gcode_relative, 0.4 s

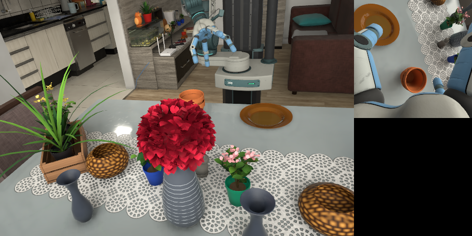R 419 -34 1070, 52 46 -72, 60 -80 -8, 151, tips 0 -85 157, 124 0 138, 0 85 157, -124 0 138. Camera 1474 221 1409, -79 -35 -50, -34 93 -11

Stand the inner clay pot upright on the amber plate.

G91 G1 X10.6 Y-43.6 Z-32.5 A-4.8 B5.0 C-15.0 S151.0
